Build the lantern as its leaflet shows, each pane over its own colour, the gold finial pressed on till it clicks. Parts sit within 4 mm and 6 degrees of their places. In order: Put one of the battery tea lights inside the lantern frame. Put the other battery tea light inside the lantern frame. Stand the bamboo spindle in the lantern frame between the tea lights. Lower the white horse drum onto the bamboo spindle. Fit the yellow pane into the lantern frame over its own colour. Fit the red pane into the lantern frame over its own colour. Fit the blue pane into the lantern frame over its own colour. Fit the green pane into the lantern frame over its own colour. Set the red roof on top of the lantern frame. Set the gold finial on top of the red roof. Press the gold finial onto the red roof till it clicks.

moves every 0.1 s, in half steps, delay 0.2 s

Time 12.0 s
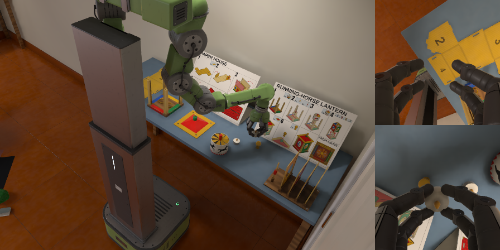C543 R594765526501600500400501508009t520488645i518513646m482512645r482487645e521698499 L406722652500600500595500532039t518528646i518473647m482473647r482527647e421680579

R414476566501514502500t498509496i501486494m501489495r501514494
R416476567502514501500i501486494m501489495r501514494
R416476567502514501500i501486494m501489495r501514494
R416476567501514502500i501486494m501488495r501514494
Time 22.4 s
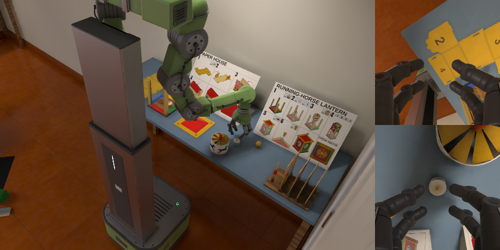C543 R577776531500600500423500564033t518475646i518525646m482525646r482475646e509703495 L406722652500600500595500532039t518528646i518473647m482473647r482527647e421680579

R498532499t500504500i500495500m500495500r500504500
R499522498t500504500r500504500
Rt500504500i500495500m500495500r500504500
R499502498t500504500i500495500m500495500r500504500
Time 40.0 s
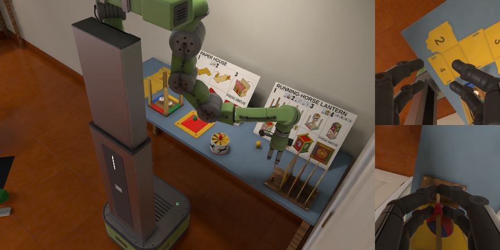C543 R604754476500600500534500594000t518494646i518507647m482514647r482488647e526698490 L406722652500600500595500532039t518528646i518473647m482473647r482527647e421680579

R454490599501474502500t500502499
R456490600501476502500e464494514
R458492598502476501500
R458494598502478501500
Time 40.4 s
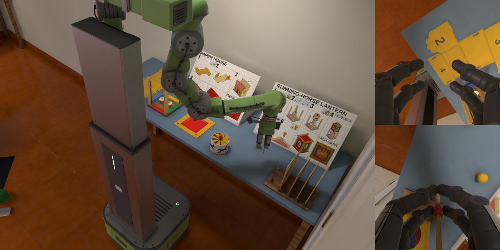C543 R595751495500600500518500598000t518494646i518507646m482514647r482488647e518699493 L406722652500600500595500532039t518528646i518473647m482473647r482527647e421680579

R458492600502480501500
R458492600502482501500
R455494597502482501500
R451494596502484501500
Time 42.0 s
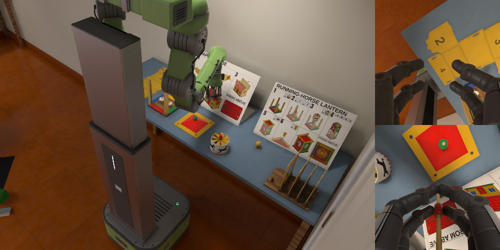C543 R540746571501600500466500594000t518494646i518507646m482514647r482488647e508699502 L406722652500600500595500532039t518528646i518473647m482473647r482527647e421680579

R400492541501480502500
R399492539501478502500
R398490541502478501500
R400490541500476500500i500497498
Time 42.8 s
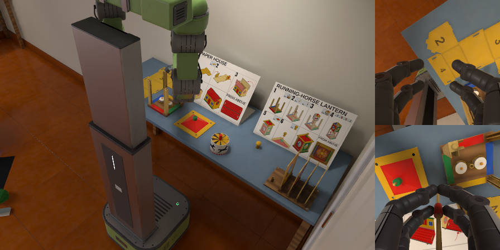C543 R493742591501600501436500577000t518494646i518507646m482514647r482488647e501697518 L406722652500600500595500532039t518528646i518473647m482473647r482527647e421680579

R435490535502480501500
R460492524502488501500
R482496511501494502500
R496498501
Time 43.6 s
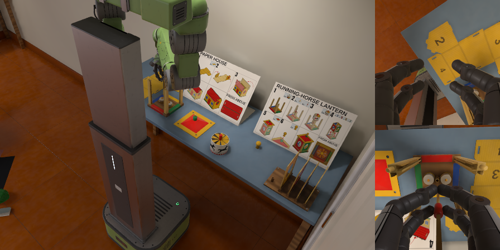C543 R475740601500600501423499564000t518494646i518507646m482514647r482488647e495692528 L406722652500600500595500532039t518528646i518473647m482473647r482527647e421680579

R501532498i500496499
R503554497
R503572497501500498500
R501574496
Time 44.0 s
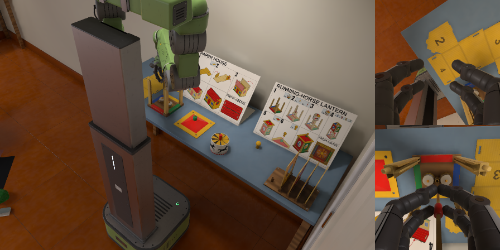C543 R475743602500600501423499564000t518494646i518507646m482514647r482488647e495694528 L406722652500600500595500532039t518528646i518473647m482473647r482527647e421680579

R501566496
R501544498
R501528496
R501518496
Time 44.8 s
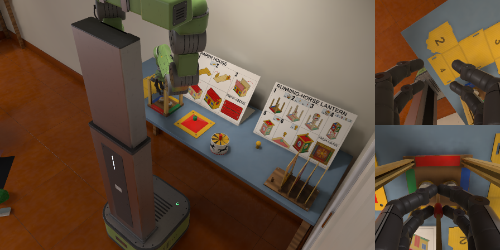C543 R475764602501600501423500564000t518494646i518507646m482514647r482488647e495698527 L406722652500600500595500532039t518528646i518473647m482473647r482527647e421680579

hold
hold
R501498496
R502498494
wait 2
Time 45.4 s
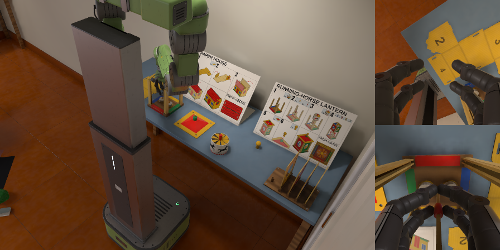C543 R475764601501600501423500564000t518494646i518507646m482514647r482488647e495698526 L406722652500600500595500532039t518528646i518473647m482473647r482527647e421680579

hold
R501508498
R501518498
R501522498
R501518498t500502499
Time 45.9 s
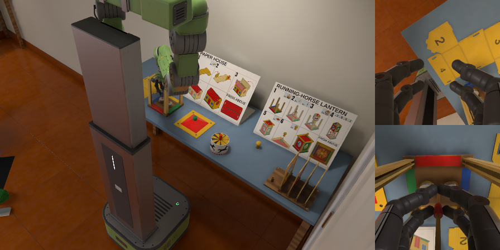C543 R475765601501600501423500564000t518494646i518507646m482514647r482488647e495698526 L406722652500600500595500532039t518528646i518473647m482473647r482527647e421680579

R501512498t500498499i500501499m500496498r500504497
Rt500490500i500509500m500501499r500498499
R499500496t500486500i500514500m500505499r500494499
Rt500488501i500512501m500505500r500494500
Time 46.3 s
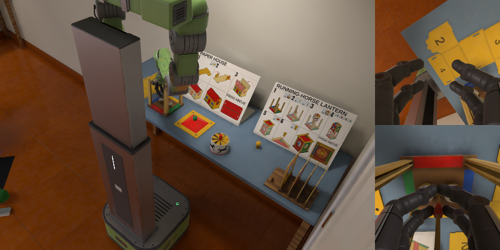C543 R475769601501600501423500564000t518493646i518507646m482514647r482488647e495698527 L406722652500600500595500532039t518528646i518473647m482473647r482527647e421680579

Rm500505500r500495500
R501498498t500499500m500502500
Rr500499500
Rt500501500
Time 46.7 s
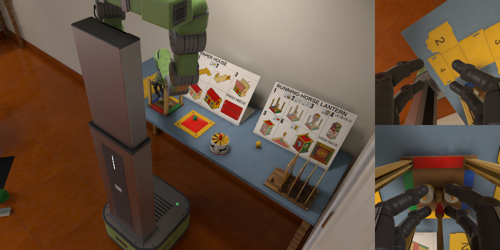C543 R475770601501600501423500564024t518479646i518520646m482519646r482481647e495699526 L406722652500600500595500532039t518528646i518473647m482473647r482527647e421680579

Ri500499500
hold
hold
hold
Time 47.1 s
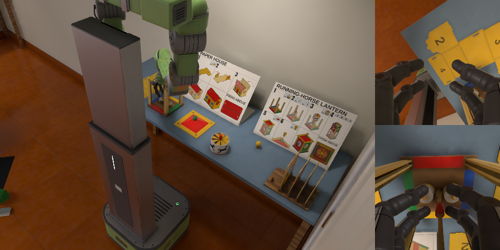C543 R475770601501600501423500564023t518480646i518520647m482519646r482481647e495699526 L406722652500600500595500532039t518528646i518473647m482473647r482527647e421680579

hold
hold
R501482498
R501460498
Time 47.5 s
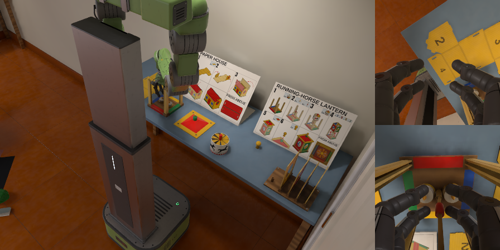C543 R475770601501600501423500564023t518480646i518519646m482519646r482481647e495699526 L406722652500600500595500532039t518528646i518473647m482473647r482527647e421680579

R501434498
R501414496
R501406496
R506412493t500498500i500503500m500503500r500497500
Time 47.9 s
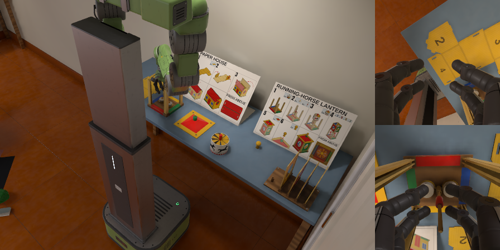C543 R475759601501600501423500564023t518480646i518519646m482519646r482481647e495697526 L406722652500600500595500532039t518528646i518473647m482473647r482527647e421680579

R524428484
R543444475t500498500
R568466462
R585482452
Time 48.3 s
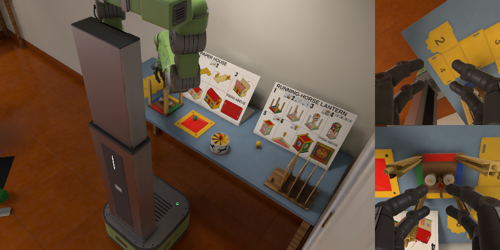C543 R479741599500600502423499564026t518479646i518521647m482521646r482479647e497694524 L406722652500600500595500532039t518528646i518473647m482473647r482527647e421680579

R593496446
R597506447498500499500
R596512449
R596512451
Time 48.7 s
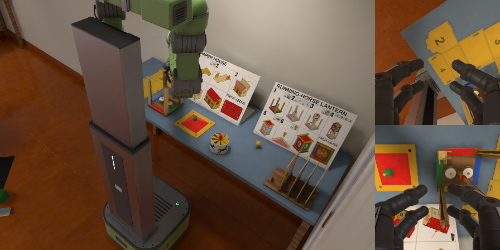C543 R495738591500600502423499564028t518478646i518522647m482522646r482478647e502695516 L406722652500600500595500532039t518528646i518473647m482473647r482527647e421680579

R597512454
R599512454
R600510452
R600510452
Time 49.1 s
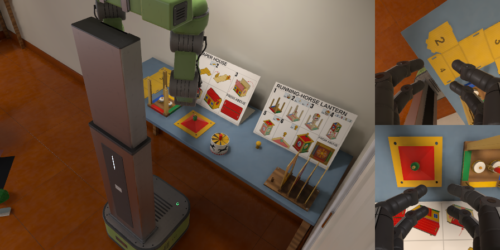C543 R518741580500600501423499564028t518478646i518522647m482522646r482478647e507697504 L406722652500600500595500532039t518528646i518473647m482473647r482527647e421680579

R598510450e507492483
R597510447
R594510444
R589510439
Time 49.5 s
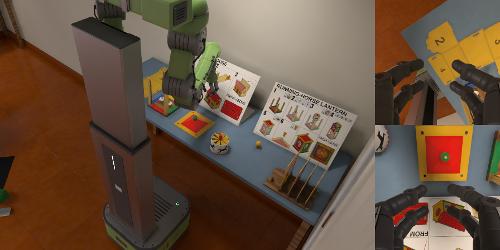C543 R539743570499600501423499564028t518478646i518522647m482522646r482478647e508696500 L406722652500600500595500532039t518528646i518473647m482473647r482527647e421680579

R583510433
R577510429
R569510429
R558510430498500499500
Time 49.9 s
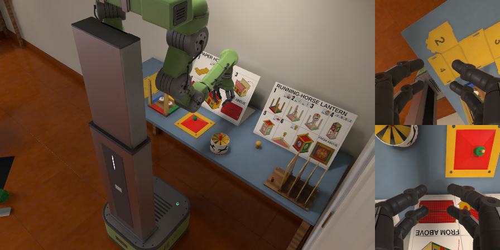C543 R556744558500600501423499564028t518478646i518522647m482522646r482478647e509696498 L406722652500600500595500532039t518528646i518473647m482473647r482527647e421680579

R542508442
R526506460
R513504479
hold
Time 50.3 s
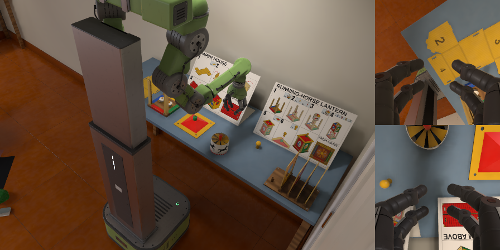C543 R570746543499600501423499564028t518478646i518522647m482522646r482478647e509696497 L406722652500600500595500532039t518528646i518473647m482473647r482527647e421680579

hold
hold
B496500500
B485500500
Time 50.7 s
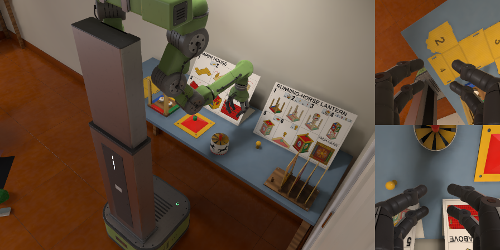C543 R571747542500600501423499564028t518478646i518522647m482522646r482478647e509696497 L406722652500600500595500532039t518528646i518473647m482473647r482527647e421680579

B470500500
B457500500
R490492485 B450500500
B449500500
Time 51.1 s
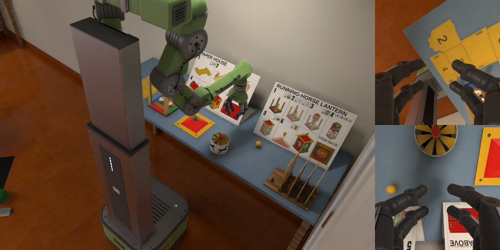C543 R568748538499600500423500564028t518478646i518522647m482522646r482478647e505696491 L403723648500600499595501532039t518528646i518473647m482473647r482527647e417680574

B455500500
B468500500
B484500500
hold
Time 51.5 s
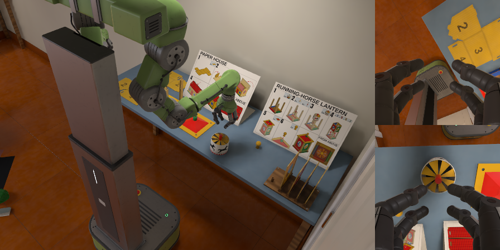C543 R550746516501600501423500564028t518478646i518522647m482522646r482478647e490696472 L386721626501600501595499532039t518528646i518473647m482473647r482527647e402680555

hold
hold
hold
hold
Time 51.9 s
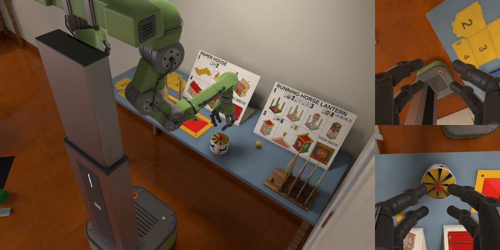C543 R551747517500600500423500564028t518478646i518522647m482522646r482478647e490696472 L387722627500600500595500532039t518528646i518473647m482473647r482527647e402680554

hold
hold
hold
hold
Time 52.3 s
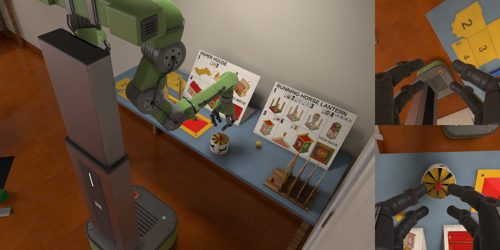C543 R550746516500600501423500564028t518478646i518522647m482522646r482478647e489696471 L386722626500600500595500532039t518528646i518473647m482473647r482527647e402680554

R501504502
R496512499
R493522496
R492530493500500500500
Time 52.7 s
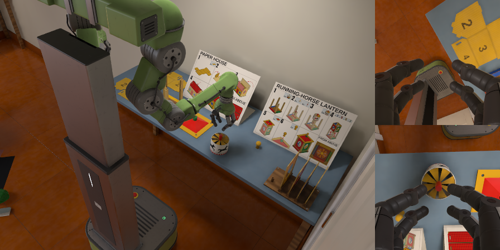C543 R551748517500600500423500564028t518478646i518522647m482522646r482478647e489696471 L387722627500600500595500532039t518528646i518473647m482473647r482527647e402680554

R495532494
R499520498
R500506500
hold
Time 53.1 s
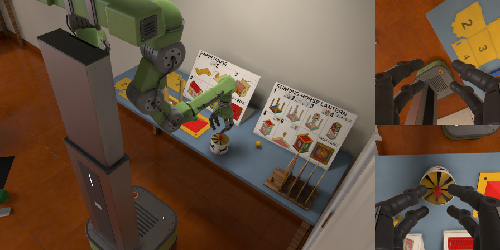C543 R549754516500600500423500564028t518478646i518522647m482522646r482478647e488698470 L386722626500600500595500532039t518528646i518473647m482473647r482527647e402680554

hold
hold
hold
hold
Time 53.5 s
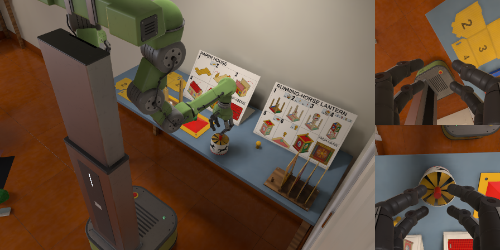C543 R549754517500600500423500564028t518478646i518522647m482522646r482478647e488698470 L386722627500600500595500532039t518528646i518473647m482473647r482527647e402680554

R499500498
R499500498
hold
hold
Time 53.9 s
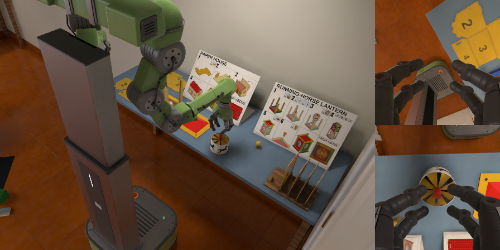C543 R549754516500600500423500564028t518478646i518522647m482522646r482478647e488698470 L386722627500600500595500532039t518528646i518473647m482473647r482527647e402680554

R499518498
R499538496
R501550496
R501556498
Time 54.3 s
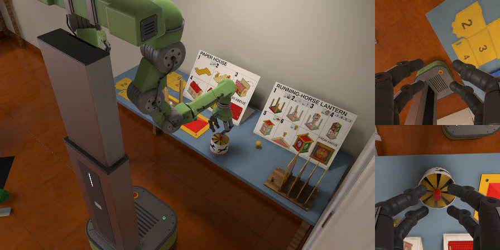C543 R549758516500600500423500564028t518478646i518522647m482522646r482478647e488699470 L386722627500600500595500532039t518528646i518473647m482473647r482527647e402680554

R501548498501500498500
R499530498
R499512498
hold
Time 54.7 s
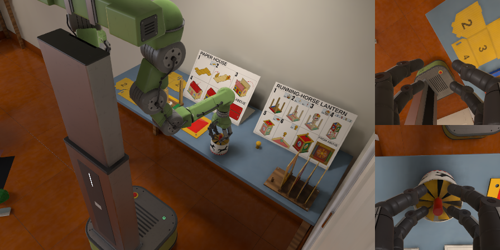C543 R549768516500600500423500564028t518478646i518522647m482522646r482478647e488701470 L386722627500600500595500532039t518528646i518473647m482473647r482527647e402680554

hold
Rt500502500i500497500m500498500r500503500
R501500498t500504500i500495500m500495500r500505500
Rt500504500r500505500
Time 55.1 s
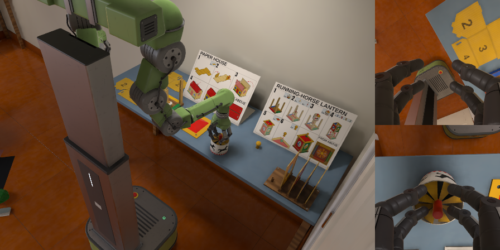C543 R549769516500600500423500564027t518479646i518522647m482522646r482478647e487702470 L386722627500600500595500532039t518528646i518473647m482473647r482527647e402680554

Rt500504500i500495500m500495500r500505500
Rt500504500i500495500m500495500r500505500
Rt500504500i500495500m500495500r500505500
Rt500504500i500495500m500495500r500505500
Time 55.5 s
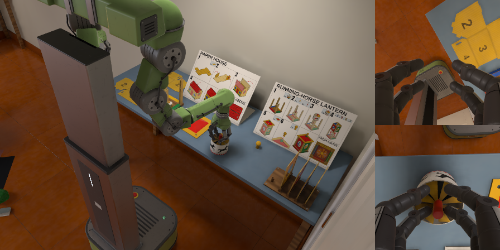C543 R549769516500600500423500564016t518484646i518516647m482516646r482484647e488702470 L386722627500600500595500532039t518528646i518473647m482473647r482527647e402680554

Rt500504500i500495500m500501500r500501499
Rt500504500i500495500m500501500r500500499
Rt500504500i500495500
Rt500504501i500495500
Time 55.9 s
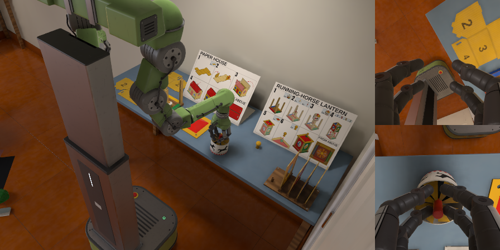C543 R549769516500600500423500564005t518489646i518510647m482516647r482485647e487702470 L386722627500600500595500532039t518528646i518473647m482473647r482527647e402680554

Rt500504500i500495500
Rt500505500
Rt500503499i500496498m500494498r500505499
R499498498t500502498i500495497m500493498r500506498
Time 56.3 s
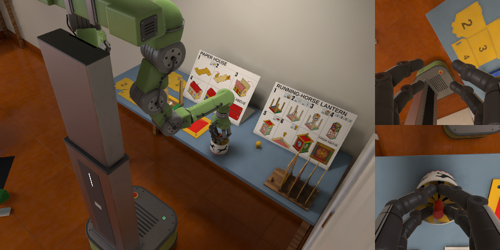C543 R549769516500600500423500564000t518493647i518506647m482516647r482485647e488702470 L386722627500600500595500532039t518528646i518473647m482473647r482527647e402680554

R499488498t500502498r500505498
R501474498
R500456500m500495498
R501446498
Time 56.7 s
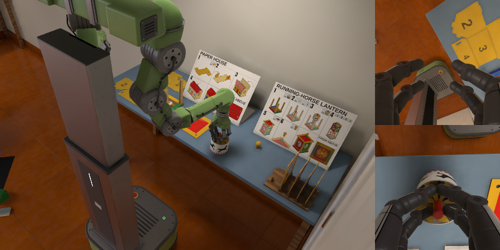C543 R549766516500600500423500564000t518493646i518505646m482514647r482486646e487701470 L386722627500600500595500532039t518528646i518473647m482473647r482527647e402680554

R499452498
R499462498
R499480498
hold
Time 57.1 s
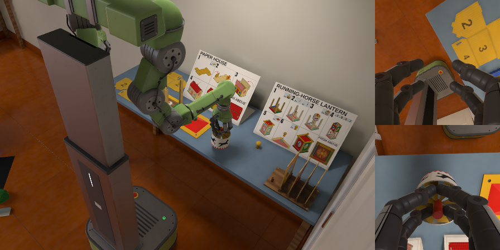C543 R549757516501600500423500564000t518493646i518505646m482514646r482486646e487699470 L386722627500600500595500532039t518528646i518473647m482473647r482527647e402680554

hold
hold
hold
R498480501
